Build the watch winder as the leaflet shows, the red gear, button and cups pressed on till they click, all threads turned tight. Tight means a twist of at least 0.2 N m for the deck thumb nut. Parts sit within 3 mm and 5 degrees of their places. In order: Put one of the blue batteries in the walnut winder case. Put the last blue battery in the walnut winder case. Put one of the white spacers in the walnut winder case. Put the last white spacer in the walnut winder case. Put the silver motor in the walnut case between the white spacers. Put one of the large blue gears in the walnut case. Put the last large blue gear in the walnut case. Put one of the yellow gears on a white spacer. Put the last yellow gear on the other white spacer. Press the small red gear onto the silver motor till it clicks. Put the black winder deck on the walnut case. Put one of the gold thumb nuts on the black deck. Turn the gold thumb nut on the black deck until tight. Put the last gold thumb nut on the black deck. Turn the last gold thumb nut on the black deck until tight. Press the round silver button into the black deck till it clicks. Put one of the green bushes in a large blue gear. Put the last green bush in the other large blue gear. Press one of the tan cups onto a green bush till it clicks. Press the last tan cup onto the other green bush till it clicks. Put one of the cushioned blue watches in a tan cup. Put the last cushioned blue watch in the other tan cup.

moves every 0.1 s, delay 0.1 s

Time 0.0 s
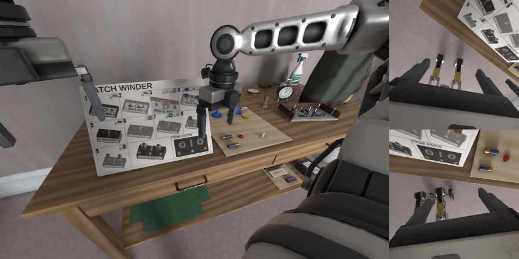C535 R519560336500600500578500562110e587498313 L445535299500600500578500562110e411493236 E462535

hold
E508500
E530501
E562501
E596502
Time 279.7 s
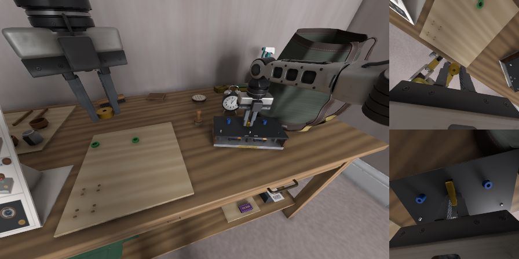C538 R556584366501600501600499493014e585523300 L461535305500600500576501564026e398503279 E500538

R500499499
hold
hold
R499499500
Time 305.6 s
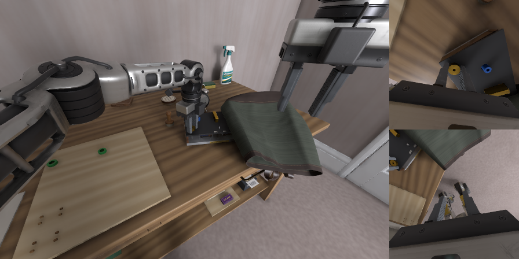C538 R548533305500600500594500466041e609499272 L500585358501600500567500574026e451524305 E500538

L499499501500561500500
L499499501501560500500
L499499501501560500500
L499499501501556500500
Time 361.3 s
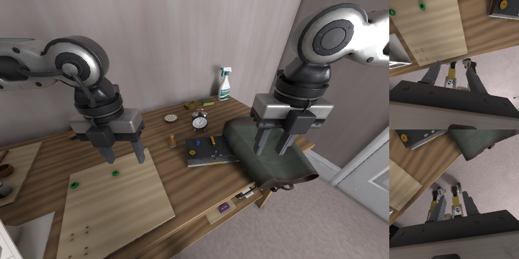C538 R544559305500600500600500500040e610507276 L462567304500600500600500500061e394511278 E500538

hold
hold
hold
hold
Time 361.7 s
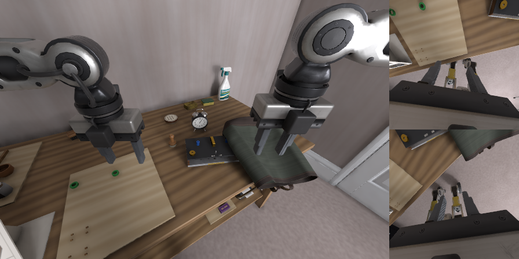C538 R544559305500600500600500500040e610507276 L462567304500600500600500500061e394511278 E500538

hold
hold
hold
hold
R508503501501500500500
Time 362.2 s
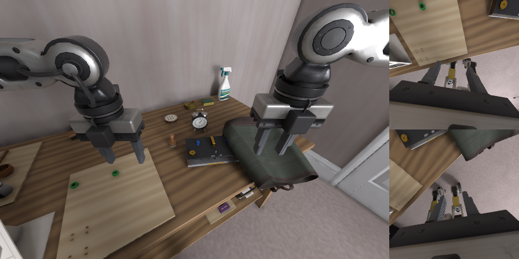C538 R544559305500600500600500500040e610507276 L462567304500600500600500500061e394511278 E500538

R518508502503500500503
R533514504506499500500
R544519506508499500503
R550521506508499500500
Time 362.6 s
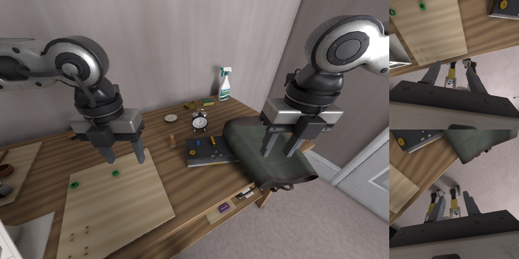C538 R552563306500600505600500501043e617511271 L462567304500600500600500500061e394511278 E500538

R552522506509499500504
R551523507509499499500
R550526506509499499504
R547531506510499500500
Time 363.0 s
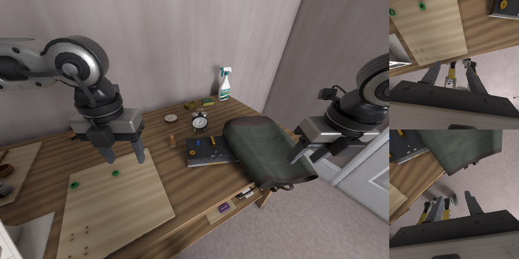C538 R573572309499598518600500502050e629524253 L462567304500600500600500500061e394511278 E500538

R543535505510499500500
R537540504511499500500
R531544504512499500503e499519461
R525549503512499500500
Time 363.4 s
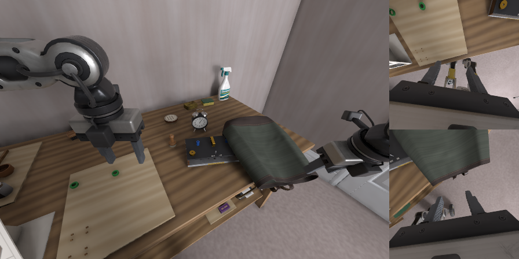C538 R592587311498595532600500504054e632535233 L462567304500600500600500500061e394511278 E500538

R519551502512499500500
R514553500511499500500
R510553500511499501503e501495503
R508549500510500501500e502493513
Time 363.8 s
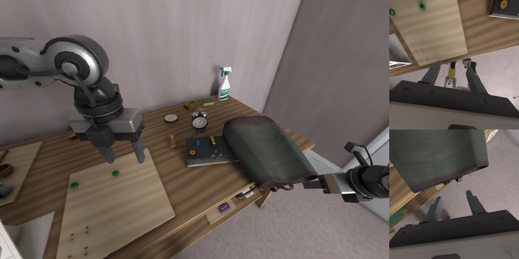C538 R601609312498588548600499506057e632539223 L462567304500600500600500500061e394511278 E500538

R506544500509499501500
R505535500508499501500
R504524499506499500500
R502514500
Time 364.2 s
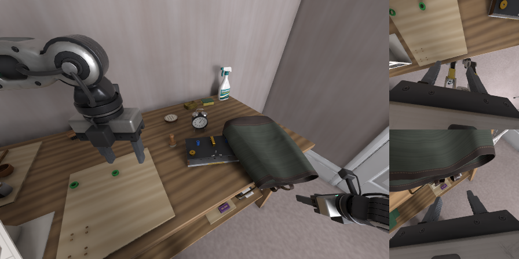C538 R604628311496581559600500507060e632537230 L462567304500600500600500500061e394511278 E500538

R500508500501500500500
R500504500
R500502500
R500501501
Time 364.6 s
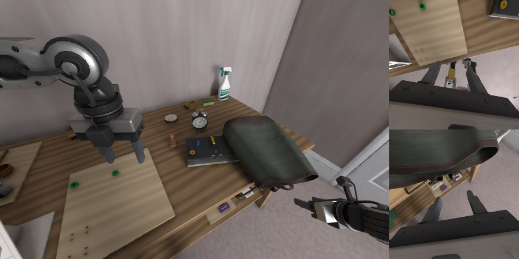C538 R605632311496579561600500507060e632538233 L462567304500600500600500500061e394511278 E500538

hold
hold
hold
R501503507502499500497
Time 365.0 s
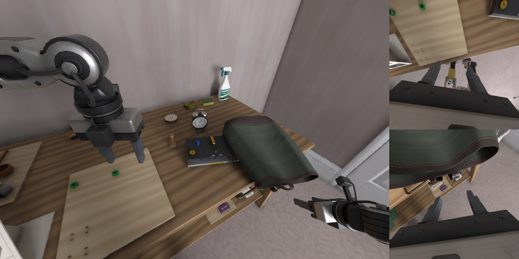C538 R605632311496579561600500507060e632538234 L462567304500600500600500500061e394511278 E500538

R502507515505499501494
R503511522507498501500
R503513526508498501492e496512523 Le500500500
R501514524507498501500
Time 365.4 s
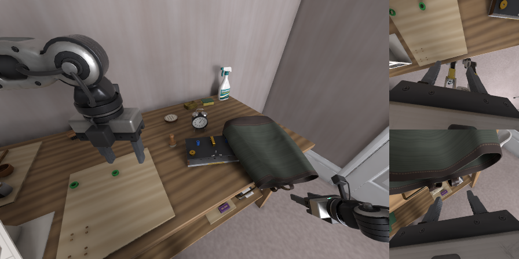C538 R606636318494574567600500510052e632539240 L462567304500600500600500500061e394511278 E500538

R500514519505499501500
R500511517
R500511514
R499511513
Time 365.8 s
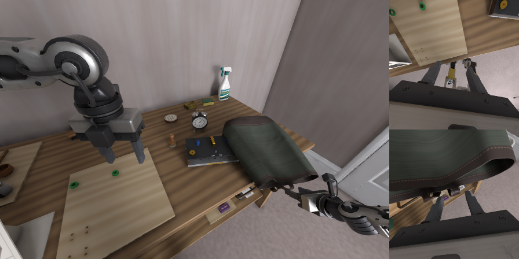C538 R606641327492570571599500511052e630545248 L462567304500600500600500500061e394511278 E500538

R499511512
R499510510
R499509509
R499505505
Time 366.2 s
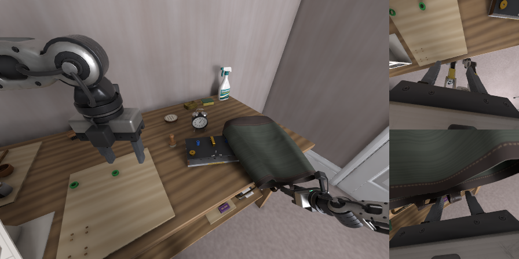C538 R605646332492570571599500511052e627549254 L462567304500600500600500500061e394511278 E500538

hold
R500500500
R500500500501500500460
R500500500501500500460
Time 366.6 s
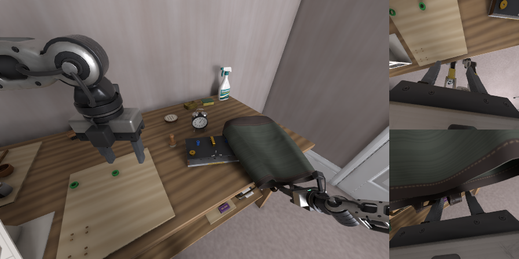C538 R605647333492570571599500511052e627550255 L462567304500600500600500500061e394511278 E500538

R500500500500500500460
hold
R500500500
R500500500500500500460
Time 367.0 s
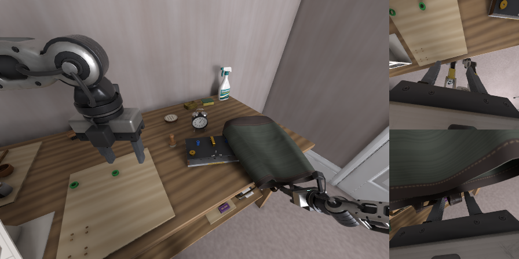C538 R605647333492569572599500511031e627550255 L462567304500600500600500500061e394511278 E500538

R500500500500500500491
R501500500500500500495
R501500500500500500494
R500500500500500500495
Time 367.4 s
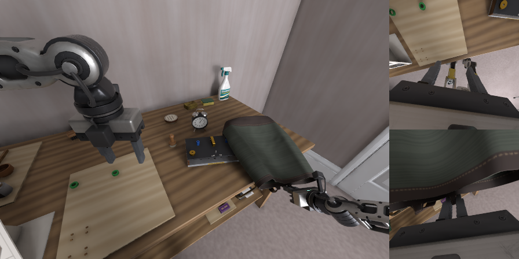C538 R605647333492569572599500511010e627550255 L462567304500600500600500500061e394511278 E500538

R500500500500500500495
R500500500500500500495
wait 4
R501492499499501500500
R502483499498501500500
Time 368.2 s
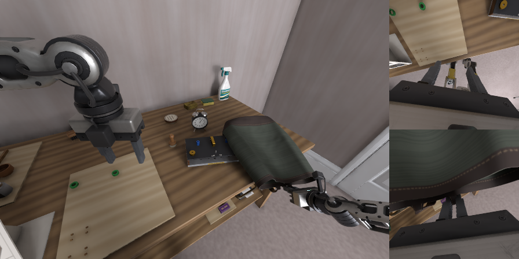C538 R605647332492570571599500511010e627550255 L462567304500600500600500500061e394511278 E500538

R503473500497501500500
R503466501497501500500
R503463501496501500500
R502463501496501500500e506480485
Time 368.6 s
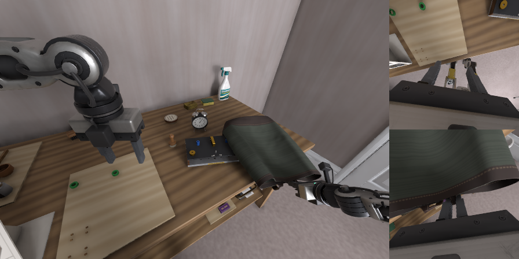C538 R606635332493573568600500510010e629542252 L462567304500600500600500500061e394511278 E500538

R502463502496502499500e506485482
R501462503496502499500e504490482 Le500498499
R500462506496501500500e503495484
R499464507496500501500e502500486
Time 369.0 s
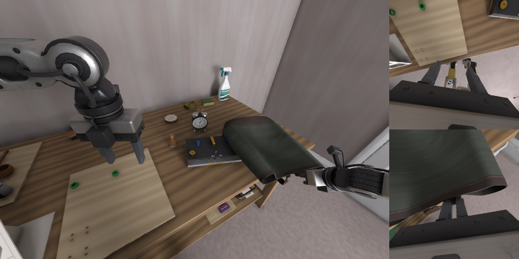C538 R607619333496577564600500507010e631534245 L462567304500600500600500500061e394511278 E500538

R499462510497500500500e501499492
R498460514498501500500e500499498
R498460518e499499504 Le499501500
R497461520
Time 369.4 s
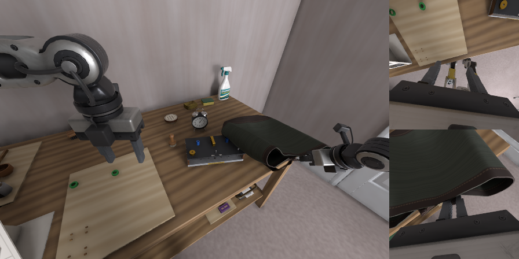C538 R606602338496580560600500506010e632533241 L462566304500600500600500500061e394510278 E500538

R497462521499501500500
R496462524
R495464526500502500500
R495465527
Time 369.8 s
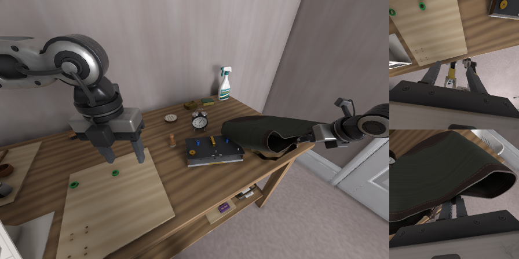C538 R604586348497580559600500505010e631531247 L462567304500600500600500500061e394511278 E500538

R495467528500501500500
R495470528
R495473528501501500500
R495475527
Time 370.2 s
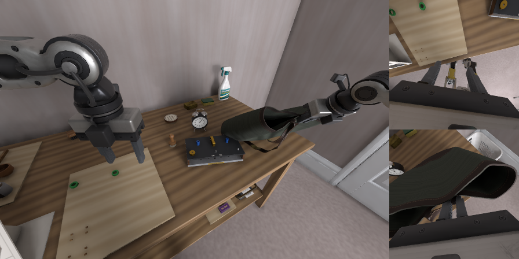C538 R602573360497581559600500504010e627526258 L462567304500600500600500500061e394511278 E500538

R496477527502501500500e487487523
R496478528502501500500
R496480529502501500500
R495481529502501500500
